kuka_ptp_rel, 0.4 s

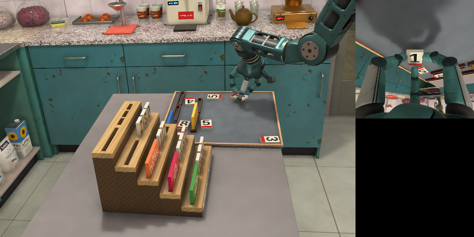R joints 26 18 75 -34 -92 -59, 465 -252 47, 33 -14 -93, 76 63 18, 35, tips 0 -28 152, 24 14 152, -19 11 151. Torso joints 833. Base. Camera 179 1066 644, 34 -82 -46, -93 -35 -6

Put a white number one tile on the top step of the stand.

PTP_REL {A1 1.57, A2 -0.09, A3 0.66, A4 -0.36, A5 -3.51, A6 4.77}
GRIP(19.8)
